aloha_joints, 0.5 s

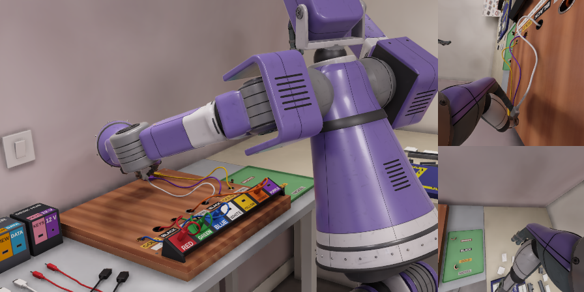R joints 135 27 -98 18 -87 105 -171, 562 -368 437, -44 18 -88, 83 -29 -47, 96, tips 15 -12 123, 21 106 124, 4 106 125, -13 107 122. L joints 83 39 -73 60 115 -44 -113, 657 183 93, 64 -7 -77, 11 99 0, 6, tips 15 -32 124, 15 -60 126, 7 -45 63, -10 -43 56. Torso joints 489. Base. Camera -771 824 645, 80 -52 -29, -55 -83 -5
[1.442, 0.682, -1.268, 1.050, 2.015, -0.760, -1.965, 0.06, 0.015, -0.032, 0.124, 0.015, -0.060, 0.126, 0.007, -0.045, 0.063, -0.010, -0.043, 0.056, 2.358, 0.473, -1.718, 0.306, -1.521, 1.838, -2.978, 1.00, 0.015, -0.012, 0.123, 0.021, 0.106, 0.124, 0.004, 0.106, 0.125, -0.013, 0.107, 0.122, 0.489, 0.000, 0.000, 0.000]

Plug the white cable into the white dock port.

[1.579, 0.842, -1.396, 1.428, 1.847, -0.779, -1.422, 0.00, 0.018, -0.049, 0.119, 0.019, -0.042, 0.119, 0.007, -0.045, 0.063, -0.010, -0.043, 0.055, 2.358, 0.475, -1.717, 0.308, -1.521, 1.838, -2.977, 1.00, 0.015, -0.012, 0.123, 0.021, 0.106, 0.124, 0.004, 0.106, 0.125, -0.013, 0.107, 0.122, 0.490, 0.000, 0.000, 0.000]
